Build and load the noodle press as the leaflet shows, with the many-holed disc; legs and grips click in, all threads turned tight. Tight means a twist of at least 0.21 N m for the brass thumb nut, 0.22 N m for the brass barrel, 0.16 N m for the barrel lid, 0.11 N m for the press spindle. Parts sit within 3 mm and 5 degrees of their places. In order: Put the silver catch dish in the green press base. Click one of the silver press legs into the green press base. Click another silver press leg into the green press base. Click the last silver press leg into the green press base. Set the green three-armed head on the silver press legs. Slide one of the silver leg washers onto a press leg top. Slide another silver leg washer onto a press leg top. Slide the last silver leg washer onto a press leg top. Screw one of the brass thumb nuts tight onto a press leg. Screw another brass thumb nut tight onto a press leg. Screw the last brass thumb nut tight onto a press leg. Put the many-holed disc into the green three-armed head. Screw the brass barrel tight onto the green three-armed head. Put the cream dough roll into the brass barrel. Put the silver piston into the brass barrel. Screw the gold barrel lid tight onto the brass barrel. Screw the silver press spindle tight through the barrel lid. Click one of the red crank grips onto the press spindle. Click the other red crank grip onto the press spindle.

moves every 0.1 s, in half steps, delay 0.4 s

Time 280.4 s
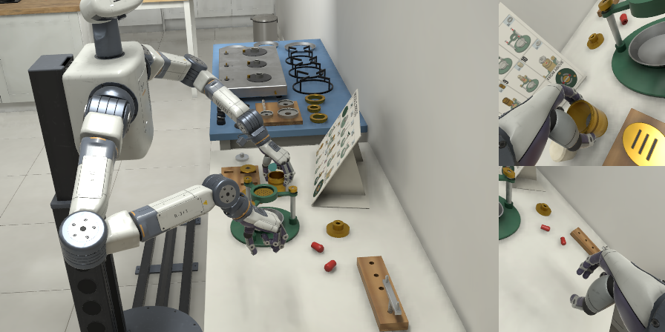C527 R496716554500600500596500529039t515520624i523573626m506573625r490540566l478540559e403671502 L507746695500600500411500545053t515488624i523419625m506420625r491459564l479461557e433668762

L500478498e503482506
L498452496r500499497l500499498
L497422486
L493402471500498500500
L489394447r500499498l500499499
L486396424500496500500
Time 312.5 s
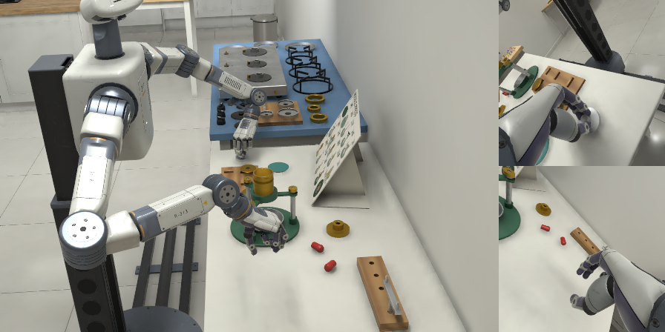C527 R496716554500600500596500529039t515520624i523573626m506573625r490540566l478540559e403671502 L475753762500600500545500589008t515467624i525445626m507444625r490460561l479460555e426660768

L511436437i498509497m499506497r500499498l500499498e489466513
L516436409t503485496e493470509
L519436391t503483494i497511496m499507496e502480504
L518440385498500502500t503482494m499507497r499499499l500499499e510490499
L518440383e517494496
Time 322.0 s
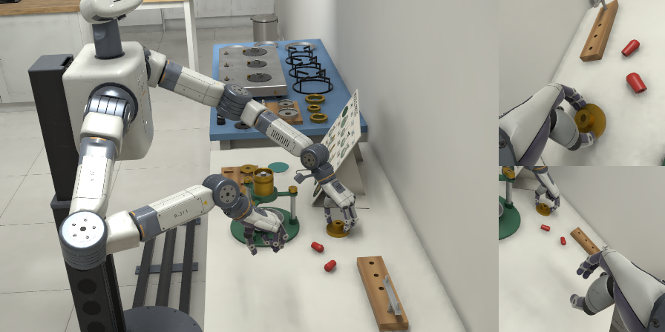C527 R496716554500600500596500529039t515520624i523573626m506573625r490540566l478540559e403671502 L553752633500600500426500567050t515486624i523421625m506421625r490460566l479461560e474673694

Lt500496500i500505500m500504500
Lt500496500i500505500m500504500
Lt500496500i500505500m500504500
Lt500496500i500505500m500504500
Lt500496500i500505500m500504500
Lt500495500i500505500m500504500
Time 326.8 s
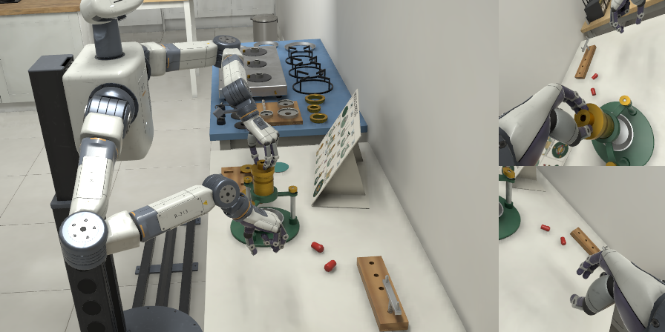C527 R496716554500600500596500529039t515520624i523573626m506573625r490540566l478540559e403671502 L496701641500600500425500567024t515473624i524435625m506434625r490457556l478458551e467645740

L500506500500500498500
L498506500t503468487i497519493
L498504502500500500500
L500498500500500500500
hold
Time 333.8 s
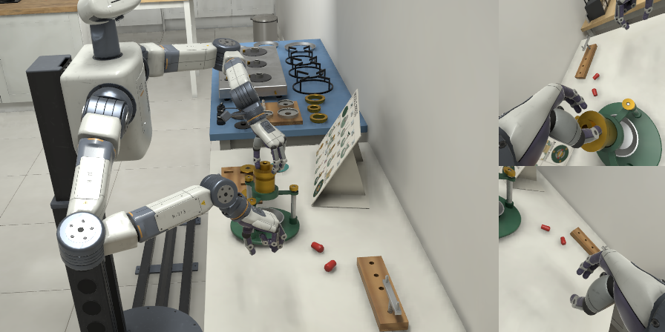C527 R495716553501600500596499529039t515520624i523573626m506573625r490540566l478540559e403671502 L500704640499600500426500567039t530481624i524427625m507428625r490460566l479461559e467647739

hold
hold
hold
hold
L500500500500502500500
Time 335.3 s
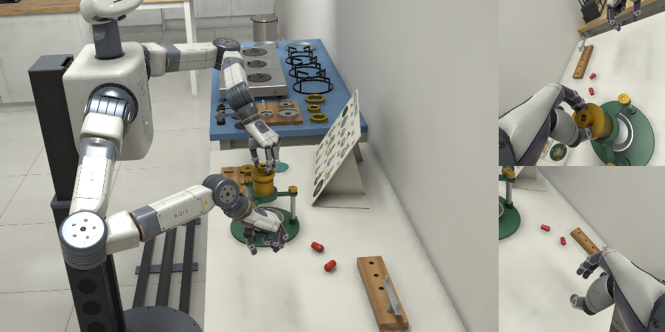C527 R496716554500600500596500529039t515520624i523573626m506573625r490540566l478540559e403671502 L496704641500600500427500569028t515476624i524432625m507433626r490460566l478461559e466647740

L500498500t503471490l501499497
L500498500500508500500i498515496m500514495r500500497l501499498
L500498500500524500500r500500497l501499498
L498500500500534500500t503470489i498516495m499515494l500500498
L498500500500536500500t502466486i497519493m499516493r500500497l500500498
L496500498500536502500t501462483i497521492m500517492l500500498
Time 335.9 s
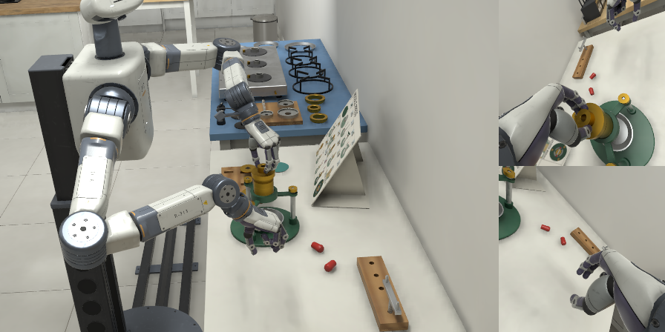C527 R496716554500600500596500529039t515520624i523573626m506573625r490540566l478540559e403671502 L496704641500600500428500569024t515473624i524434625m506435625r490460563l479460556e466647740

L496500498500536502500t501461482i497522492m500518492r500499497l500499498
L496500500500532500500t500461482l500499498e502484500
L496500500500524500500r500499498
L498500500500494500500
Lt497461482r499499499l500499499
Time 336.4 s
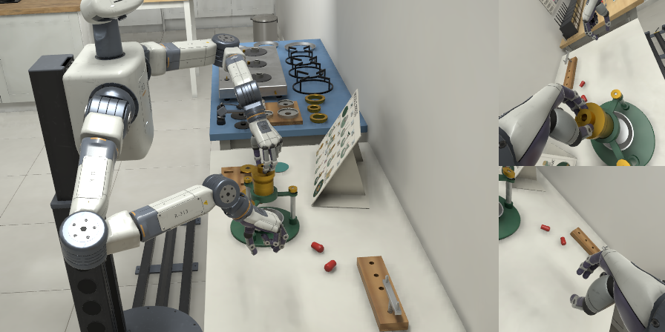C527 R496716554500600499596500529039t515520624i523573626m506573625r490540566l478540559e403671502 L497704641500600500449500586023t519473624i523433625m505436625r490460559l479460554e466644742

hold
hold
hold
L500500500500504500500t497461482r500499499
L500500500500510500500
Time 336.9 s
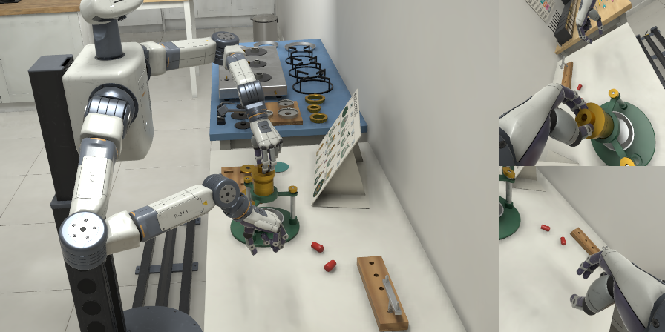C527 R496716554500600500596500529039t515520624i523573626m506573625r490540566l478540559e403671502 L497704641500600500457500590023t518473624i523433625m505437625r490458557l478458551e466642742

L500500498500516500500
L500500498500520502500
L500500500500498500500
Lt495461482
hold
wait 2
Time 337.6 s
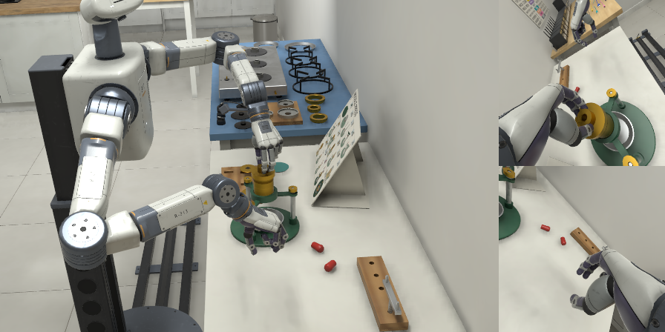C527 R496716554500600499596500529039t515520624i523573626m506573625r490540566l478540559e403671502 L497704641500600500464500593023t519473624i523433625m504437625r490457556l478458551e466642742

R537500490500502500500t500502500i500498499m500498500 Lt496466486i498519494m501515493
R579498480500504500500t501506499i500496499 L500500500500504500500t498485496i499508498m501506497
R610498471500508500500t500502500i500499500 Lt500501500i500499500m500499500
R622498469500510500500t501508499i500496500m500497499r500500499l501500499 Lt500503500i500497500m499497500
R630496467500512500500t500498500i500501500m500501500r500500501l501500500 L500498500t500504500i500495500m499495500
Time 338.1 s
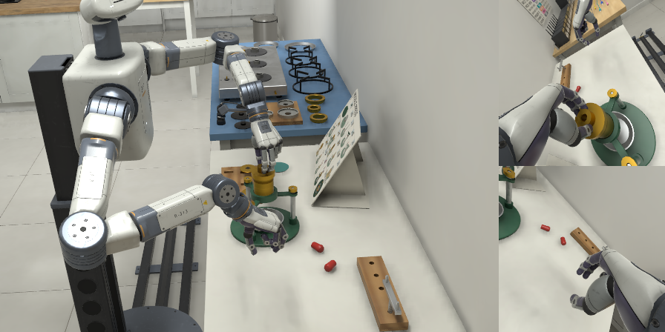C527 R496716554500600500596500529039t515520624i523573626m506573625r490540566l478540559e403671502 L497704641500600500461501592023t517473624i523433625m505437625r490457556l478458551e466642742

R634496466500512500500t500498500m500500501 L500496500t499510500i500489500m500487500r500501504l501502502
R636498464500514498500t499496501m500501501r500500501 L500494500t499509500i500492500m501488500l500501503
R633500464498514498500 L500490500t499506500i500496500m502492500r500502507l501502506
R630504465498512498500 L500480500t499501500m502498500l500501504
R626510467498512498500 L500470502r500499503
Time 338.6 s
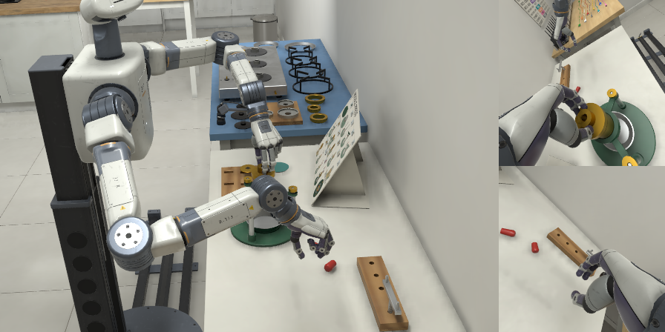C527 R528715545499600500598501520031t515525623i523570625m506571625r490540566l479540559e425680510 L497704641500600500462500593031t517477624i523429626m504432625r490457556l478458551e466642742

R610522471498510498500 L499454510i501501500r500500502l500500502
R591534475498508498500 L499442524r500500502
R558548484498506498500 L496456558r500501503
R525560493498504498500 L492484596500502500500l501500501
R506548497 L488510619500504500500e415504580
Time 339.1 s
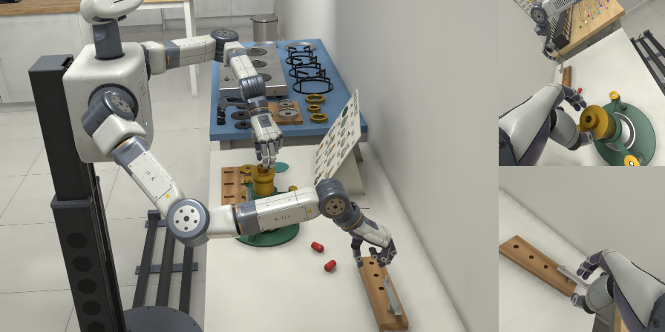C527 R560716537499600500599501510035t515522624i523571625m506571625r490540566l479540559e455679528 L497700641500600500462500593046t515484624i523423626m506423625r490459563l478460557e466640743

R500522500 L489526626500504502500e408510575
L489536628500504502500l500501501e402512568
R498504498 L491542624502504500500e408512555
L491544624502504500500e413510543
L491544622
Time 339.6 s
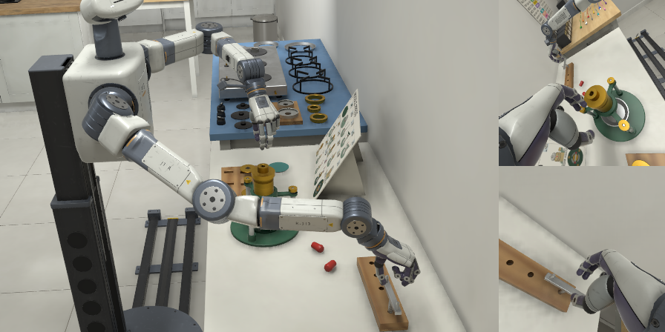C527 R574728534500600500600500506035t515522624i523571625m506571625r490540566l479540559e469674541 L495693664501600499464501593046t515483624i524423626m507423625r490460566l479460559e452637757

L491546622500504500500
L491546620502506500500
L492544612
L494540600
L493532584500502500500
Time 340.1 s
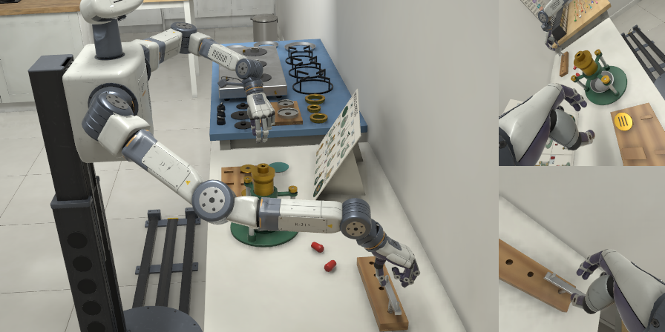C527 R573728533500600500600500506035t515522624i523571625m506571625r490540566l479540559e469674541 L492704698500600500467501594046t515483624i524423626m507423625r490460566l478461559e427640771

L495526568
L498516542
L498508516
L500502502
hold
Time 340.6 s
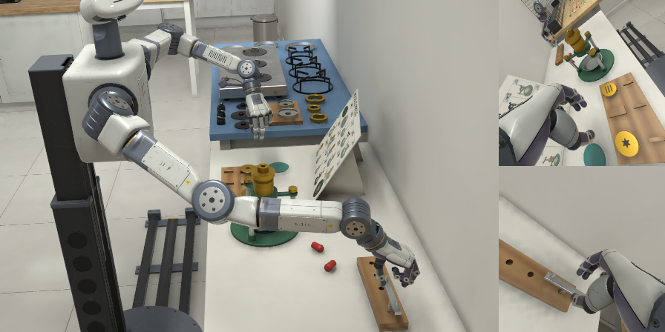C527 R573728533500600500600500506035t515522624i523571625m506571625r490540566l479540559e469674541 L490715724500600499469501595046t515483624i524423626m507423625r490460566l478461559e414641775

hold
R500508500
R500520502
R500530502
R500534500
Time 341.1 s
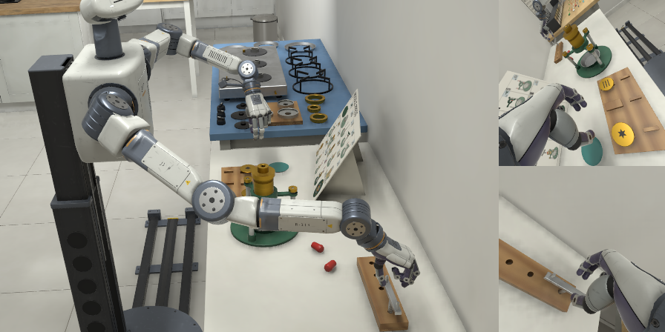C527 R573728533500600500600500506035t515522624i523571625m506571625r490540566l479540559e469674541 L490716728500600500469500595046t515483624i524423626m507423625r490460566l478461559e412641775

R500530498
R500526500
R500522500
R500516500
R500508500
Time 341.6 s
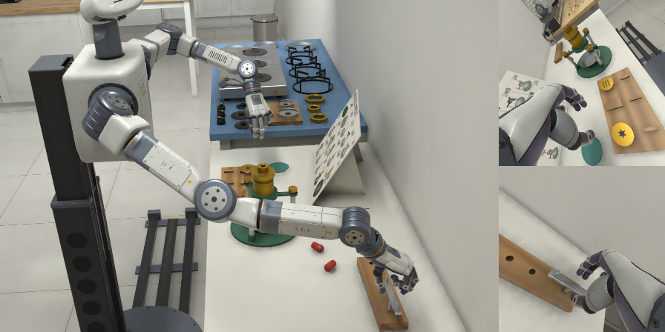C527 R573735533500600500600500506035t515522624i523571625m506571625r490540566l479540559e469675543 L490716728500600500469500595046t515483624i524423626m507423625r490460566l478461559e413641775

hold
Rt500503500i500499501m500497500
Rt500506500i500497501m500495500
Ri500496500m500495500
Rt500505500i500494500m500495500
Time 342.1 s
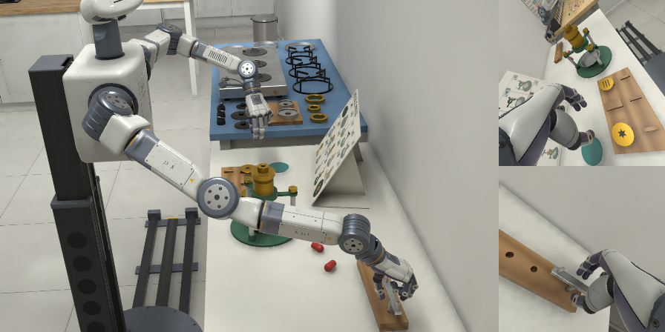C527 R573739533500600500600500506035t515522624i523571625m506571625r490540566l479540559e471675545 L490716728500600500469500595046t515483624i524423626m507423625r490460566l478461559e413641775

Rt500504500i500494500m500495500
Rt500504500i500495500m500495500
Rt500504500i500494500m500494500
Rt500504500i500494500m500494500
Rt500505500i500494500m500494500
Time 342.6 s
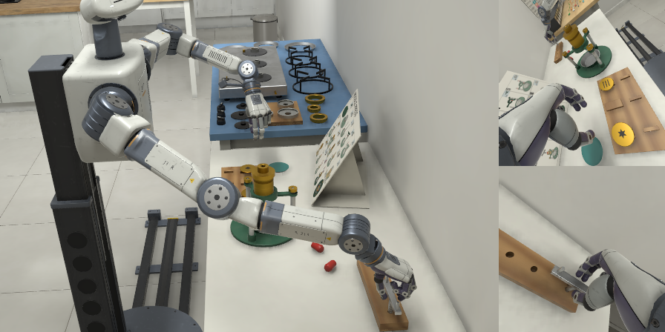C527 R573739534500600500600500506023t515528624i523566626m506565626r490540566l479540559e471675545 L490716728500600500469500595046t515483624i524423626m507423625r490460566l478461559e413641775

Rt500500499m500500499
R500502500t501510497i500496498m500496497r500500499
Rt502521492i499492496m499491495r500500497l500500498
Rt503530488i498487495m499486494
Ri497486495r500500497l500500497
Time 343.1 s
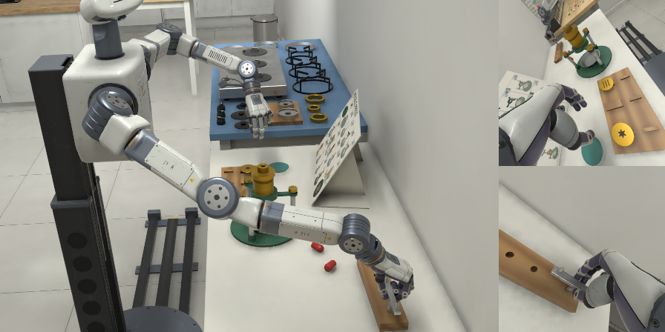C527 R573739534500600500600500506013t515531625i524559626m506559626r490540566l479540559e471675545 L490716728500600500469500595046t515483624i524423626m507423625r490460566l478461560e413641775

Rr500500497
Rr500500497l501500498
Rm499487493r500500497l501501498
hold
R500484500i498486494r500500497l500500498
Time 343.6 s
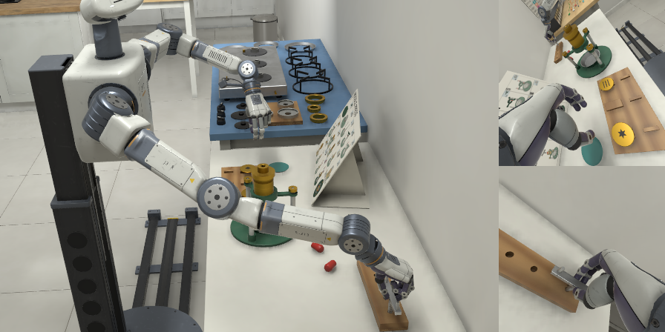C527 R573739533500600500600500506011t515533624i524558626m506558625r490540563l479540557e471675546 L490716728500600500469500595046t515483624i524423626m507423625r490460566l478461560e413641775

R500460500
R493436511502502500500r500501497l500500498
R479422530502506500500
R460424554500508500500
R446432575500508500500r499501499l500501499
R436440590500510500500
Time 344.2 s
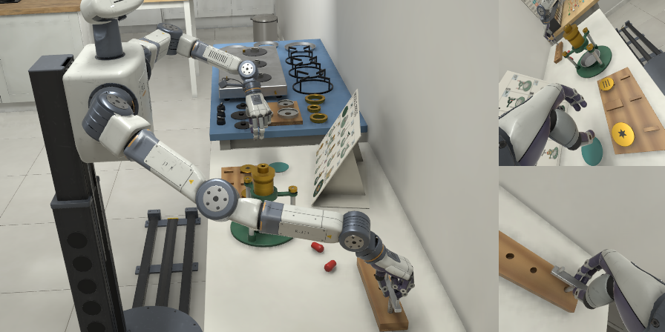C527 R573736534500600500600500506010t515533624i524558625m506558625r491540559l479540553e470675544 L490716728500600500469500595046t515483624i524423626m507423625r490460566l478461560e413641775

R434442596502512500500
R431442597502514502500r500502499l500501499
R431442599502514502500
R429444601500516502500
R429446599500516502500
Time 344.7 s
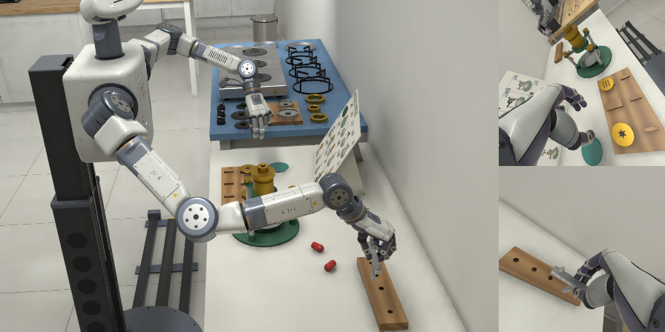C527 R562717549501600500600499499010t515533624i524558625m506558625r490541557l479541552e458683534 L490716728500600500469500595046t515483624i524423626m507423625r490460566l478461559e412641775

R431444601502516502500e521508534
R431446601502516502500
R431446601500516502500
R429446603500516502500
R438450594500514502500e549474547
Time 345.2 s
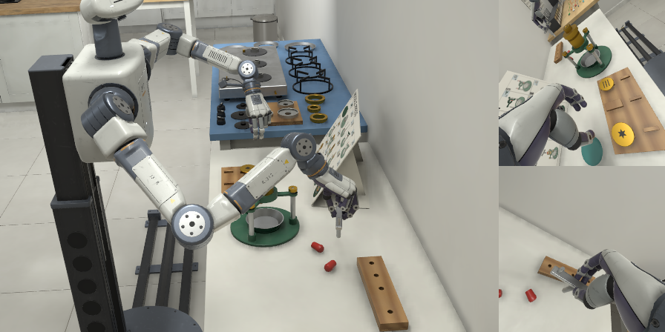C527 R543702575501600500599499485010t515533624i524558625m506558625r490543556l478542551e455688537 L490716728500600500469500595046t515483624i524423626m507423625r490460566l478461560e413641775

R449460579500512502500e563412491
R457466564500510502500e570368465
R455466562502510502500e569352479
R446462579502512502500e569342515
R436456592500512502500e563340551
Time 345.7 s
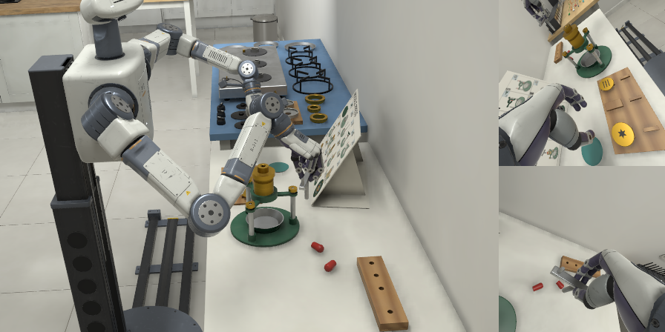C527 R525689602500600500596500471010t515533624i524558625m506558625r490543556l478542551e464687550 L490716728500600500469500595046t515483624i524423626m507423625r490460566l478461560e412641775

R431458597500512502500e550354578 L500500504
R434466594500512502500e535382590 Le500500500
R443484583500508502500e521412591
R455504564500506502500e510442573 Le502494500
R474526536e503466545
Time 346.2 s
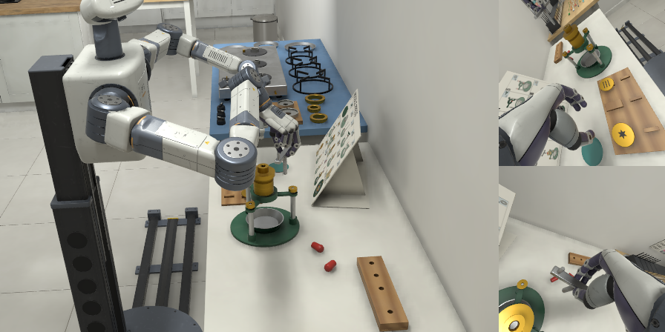C527 R512681619501600500593500462010t515533624i524558625m506558625r490543556l478542551e482649551 L490716728500600500469500595046t515483624i524423626m507423625r490460566l478461559e413641775

R493534513e500480518
R500524502e500492504
R500506500502500500500
hold
hold
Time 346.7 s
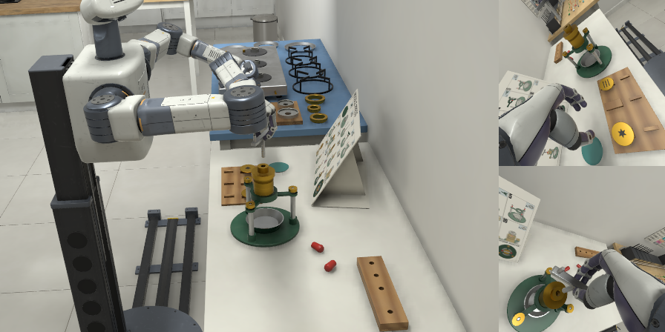C527 R497677640500600500589500455010t515533624i524558625m506558625r490543556l478542551e488628571 L490716728500600500470500595046t515483624i524423626m507423625r490460566l478461560e413641775

R500500500
R502504500e500496498
R502508500e500490500
R500506500500502500500e498482504
R498506500e498482504
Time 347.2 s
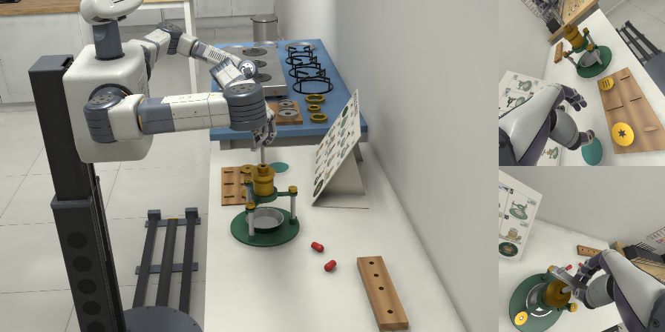C527 R497682641500600500589500455010t515533624i524558625m506558625r490543556l478542551e487628571 L490716728500600500469500595046t515483624i524423626m507423625r490460566l478461560e413641775

R500506502e498482504
R500504502e500484502
R500506500e498484504
R500508500e498484504
R498510500t504528488m500488494
